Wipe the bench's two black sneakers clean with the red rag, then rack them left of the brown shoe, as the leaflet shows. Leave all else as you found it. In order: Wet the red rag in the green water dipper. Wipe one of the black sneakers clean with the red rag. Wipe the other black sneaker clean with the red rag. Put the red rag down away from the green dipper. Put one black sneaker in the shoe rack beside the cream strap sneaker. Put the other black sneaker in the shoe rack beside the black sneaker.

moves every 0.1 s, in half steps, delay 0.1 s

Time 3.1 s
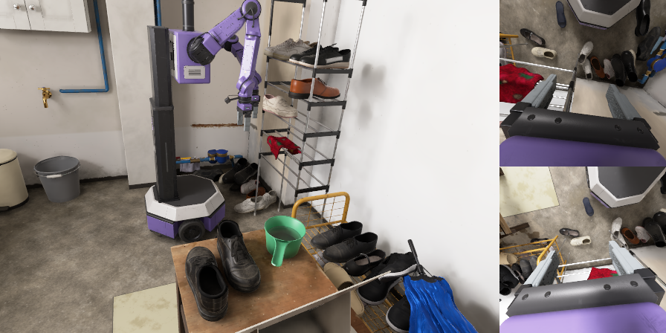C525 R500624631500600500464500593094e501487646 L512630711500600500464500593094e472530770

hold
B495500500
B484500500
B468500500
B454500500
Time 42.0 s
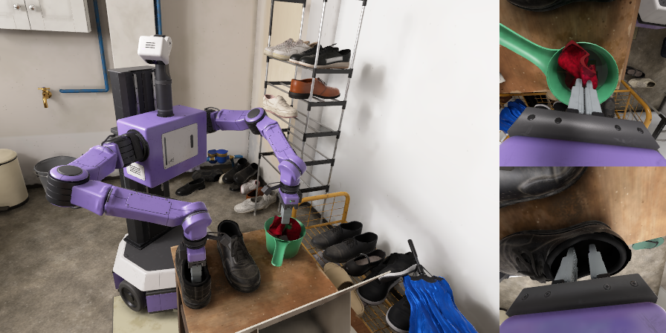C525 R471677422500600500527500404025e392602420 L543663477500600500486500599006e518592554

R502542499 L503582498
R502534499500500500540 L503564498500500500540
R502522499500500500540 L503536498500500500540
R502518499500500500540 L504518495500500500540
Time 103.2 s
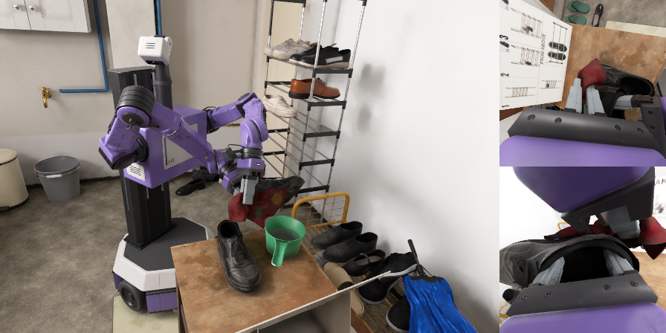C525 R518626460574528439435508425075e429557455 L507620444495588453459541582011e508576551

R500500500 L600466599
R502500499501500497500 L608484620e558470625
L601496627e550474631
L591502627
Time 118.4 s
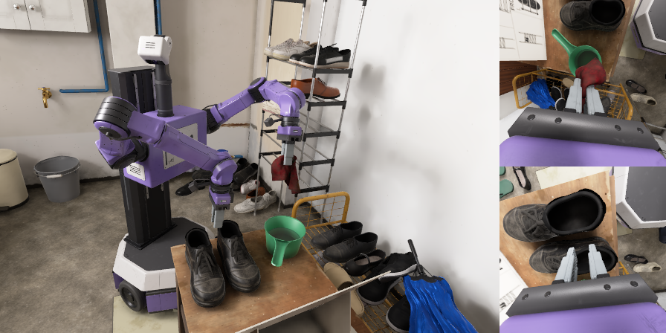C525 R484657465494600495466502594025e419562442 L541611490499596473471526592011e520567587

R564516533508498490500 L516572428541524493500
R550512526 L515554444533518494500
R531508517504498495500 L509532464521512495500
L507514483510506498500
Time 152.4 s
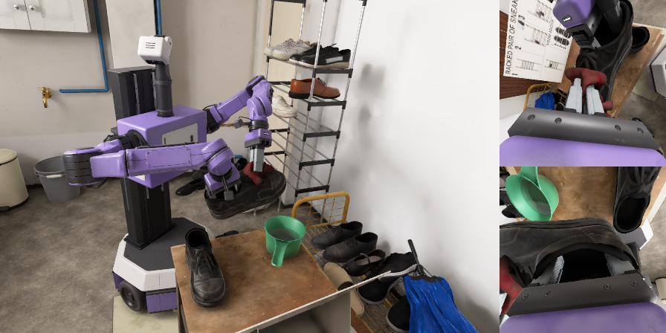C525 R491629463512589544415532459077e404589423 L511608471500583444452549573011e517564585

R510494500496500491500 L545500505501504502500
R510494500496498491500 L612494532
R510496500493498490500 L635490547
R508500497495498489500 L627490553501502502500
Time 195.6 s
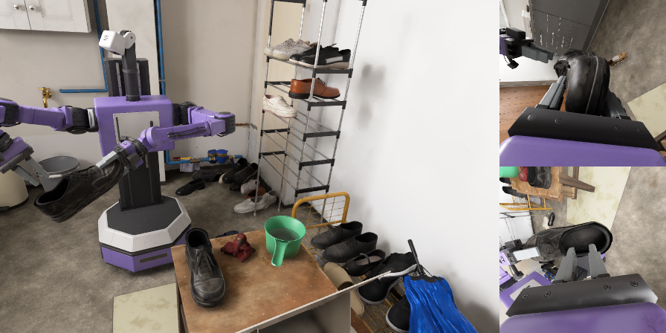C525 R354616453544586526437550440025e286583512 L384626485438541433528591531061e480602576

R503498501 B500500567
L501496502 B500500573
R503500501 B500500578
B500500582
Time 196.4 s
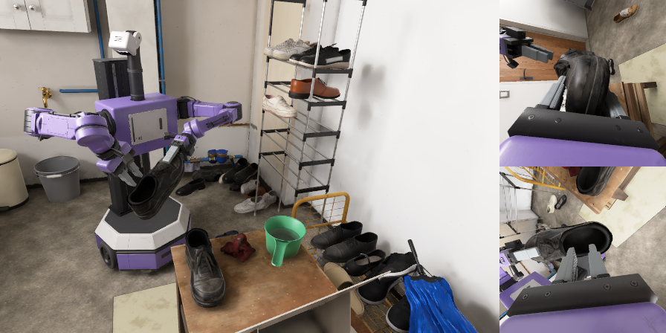C525 R423616463529586542468550419025e336583489 L437626505473541413512591540061e486602626

B499500591
B500500590
B500500588
B500500585
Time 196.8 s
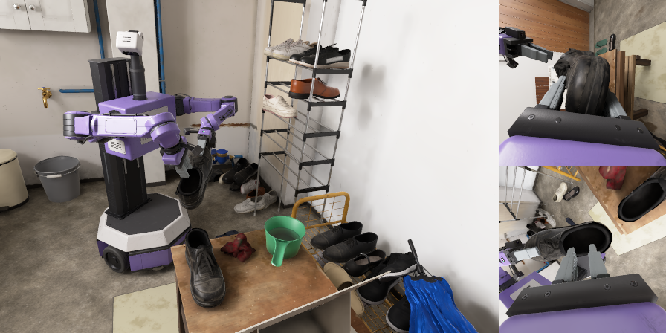C525 R459616483517586548489550414025e368583486 L462626527495541409502591541061e479602657

B500500582
B500500578
B500500573
B500500567
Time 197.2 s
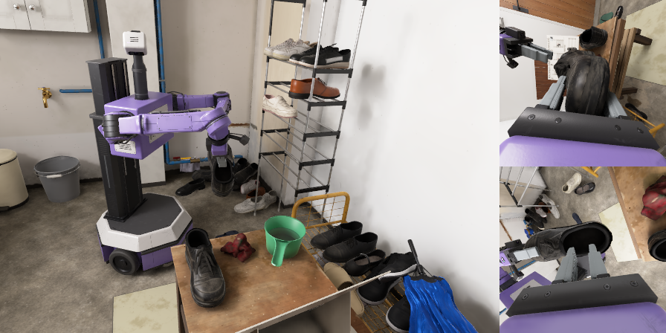C525 R487616507506586550509550414025e398583490 L479626551516541410492591541061e467602682

L497496499 B500500560
L499496498 B499500554
R497498499 B499500546
B500500538
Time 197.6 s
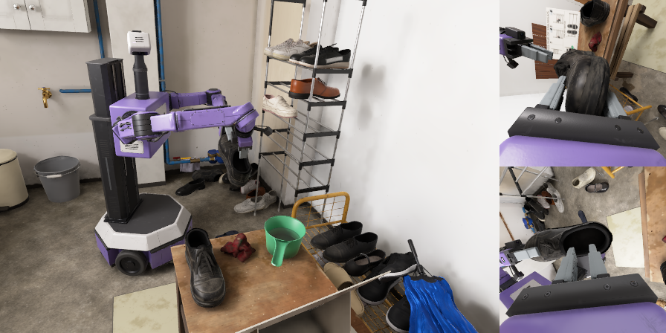C525 R502616529498586551523550416025e419583498 L488626571530541414486591539061e454602698

R498498497 B500500530
L499498498 B500500521
B500500513
R496500498 L498496497497502499500
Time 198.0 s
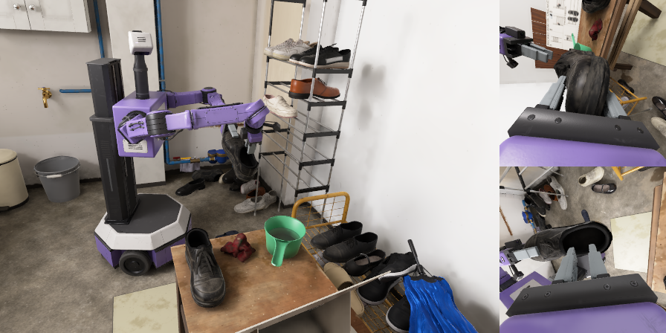C525 R509616539494586550529550418025e429583503 L491626580537541417483591538061e446602706

R499500498
hold
hold
hold
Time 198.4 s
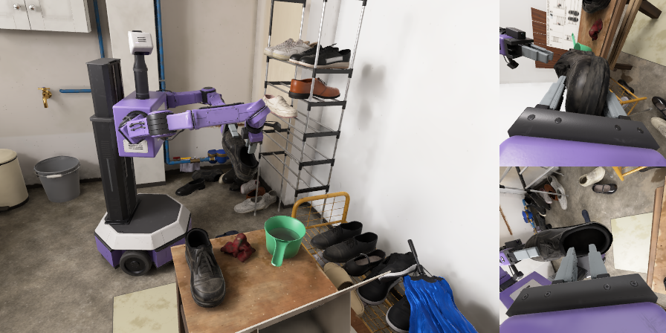C525 R509616540494586550530550418025e430583503 L491626581536541416483591537061e445602706

R494500495498506501500 L497482517498494497500
R488502489495512503500 L495464535497486495500
R478502479493522505500 L492436562492474491500
R473500472489528505500 L489416578489468488500
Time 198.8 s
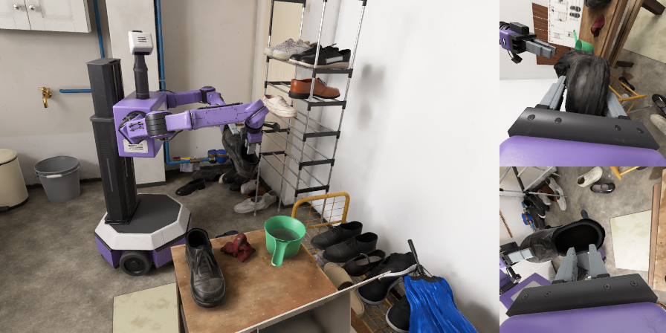C525 R508617539495587549526549416025e429583502 L491623584541540418482591536061e444601709

R470502467487532506500 L489404590486464487500
R470502467487532506500 L487400594488462486500e454484566
R468504468488532508500 L488402596486462487500e453486559
R469504466488532508500 L488400596487462485500
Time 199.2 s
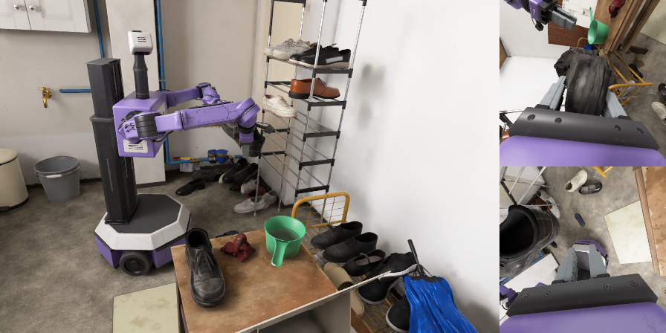C525 R503617533501590543507543410025e422583497 L489607600561532428482595527061e437598720

R469504466488532508500 L488400596487462485500
R469504466487532506500 L487400597487462485500
R469504466486532507500 L487400597487462485500
R467504467487532509500 L488402598487462485500
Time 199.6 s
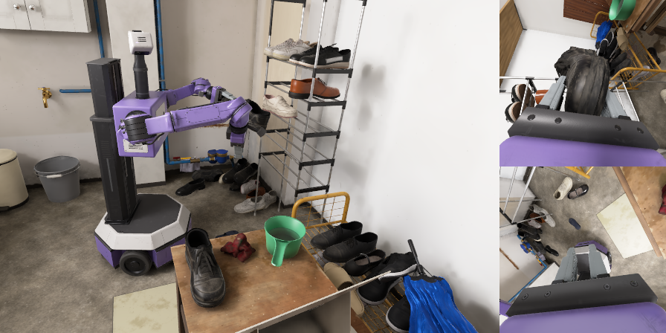C525 R497618527505593536487537408025e415584493 L487590617579522442484597516061e429593729

R467504467487532509500 L486400600487462485500
R467504467488532508500 L485404598488462486500e452476526
R473502472489528505500 L487416582489468488500
R480502478492520506500 L490434563493474490500
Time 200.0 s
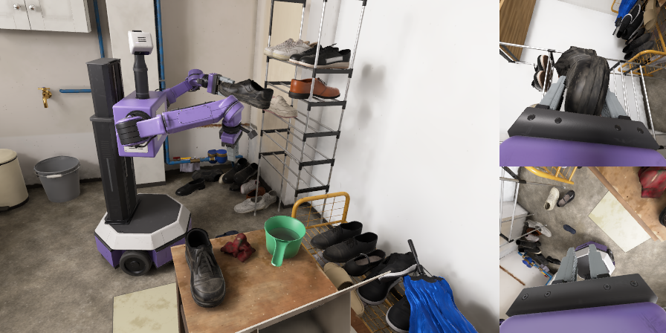C525 R492619521507596528467529410025e409586490 L484573634591512461489599506061e419588735

R489502488495512503500 L496460537494486492500
L498480518
R499500498
hold
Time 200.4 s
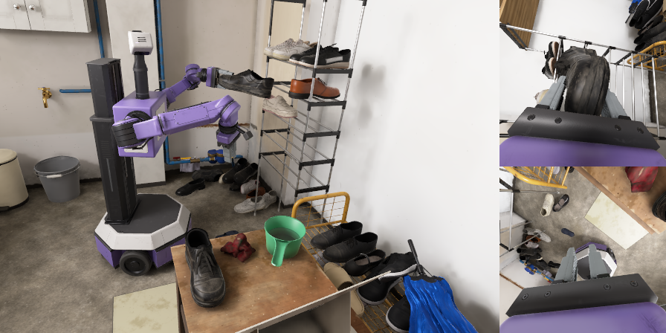C525 R490619519507597525460526412025e407587488 L483567640595508469492600503061e415586736

hold
hold
hold
R498498501
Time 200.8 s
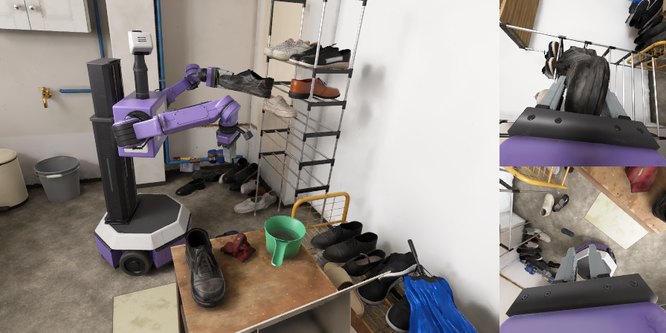C525 R490619519507597525460525412025e407587488 L483567640595508469492600503061e415586737

R496494501 L497494499499500496500
R494494502
L496494501
hold
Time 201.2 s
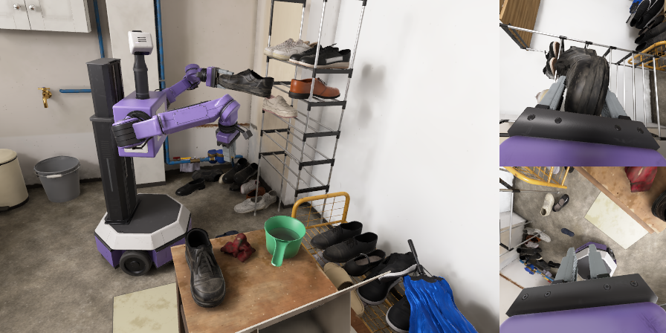C525 R489618519507597525460525412025e406587488 L483567640595508469493600503061e415586737

R500500500
hold
L500496500499498498500
R493500493497506502500 L504496509498494497500
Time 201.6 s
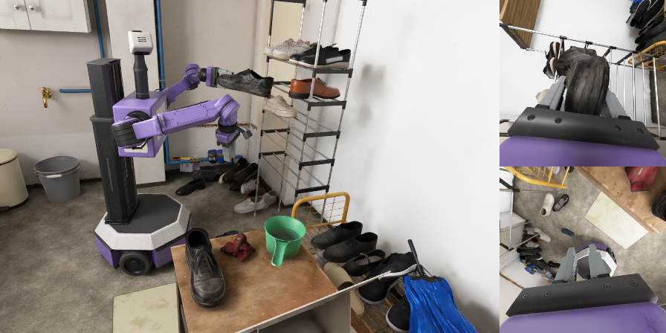C525 R489619519507597525460525412025e406587488 L483567640595508469493600503061e415586737

R484502484495516503500 L510496522498486494500
R472504471490528507500 L519496541499476491500
R461504461486538507500e477534484 L524494552499468491500
R455504453482544510500e479544483 L528492558498462490500
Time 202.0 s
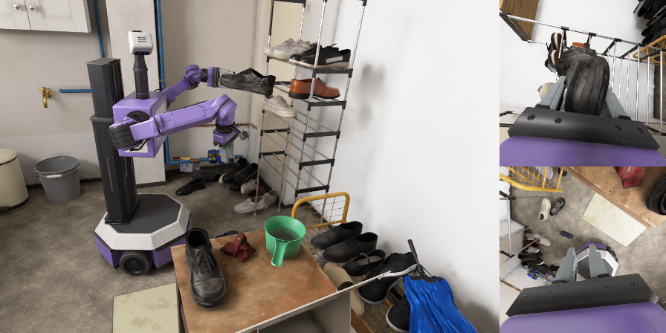C525 R486619516507598521450521416025e404589487 L485566645597505478495600502061e415585736

R453506450482546510500e480544485 L531494562498460490500
R453506450484546511500e479538488 L532492563499460488500
R453506453484544511500e482532491 L534494567499460488500
R459504458485540510500e485528493 L541494569500458490500
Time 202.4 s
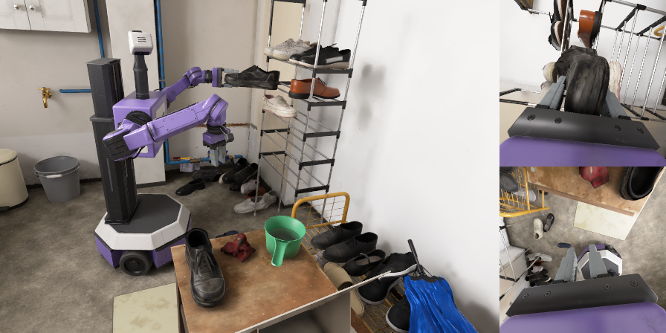C525 R478620507505599509428510431025e400596485 L491566656600500502500600500061e415582735

R467502467487532509500e489520495 L551496570499454491500
R480502478490520507500 L565496569499454496500
R488500489495510503500 L574496568499456496500
L582498562501464497500
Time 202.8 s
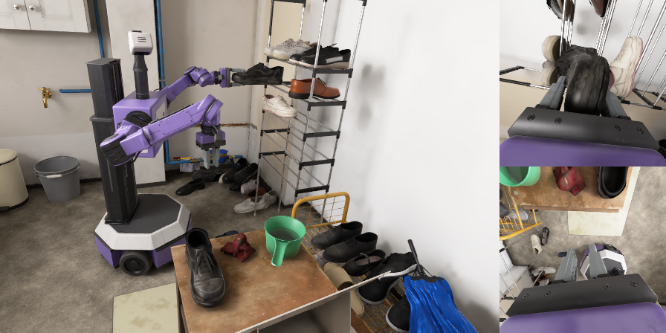C525 R473621502502600501417502445025e398601483 L500565668595496530504600500061e418578731

L582500555501474497500
L582498545501484497500
L581500539e528522488
L580498532e528526491
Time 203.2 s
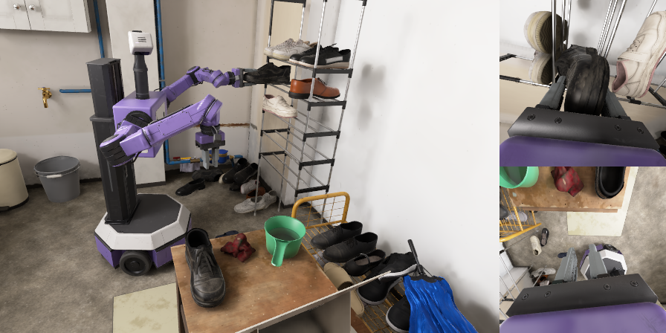C525 R473621502502600501416502445025e398601483 L515565678590496544504600501061e423577726

L579498530502500499500e526526489
L579498530e525522487
L578500531
L567506527
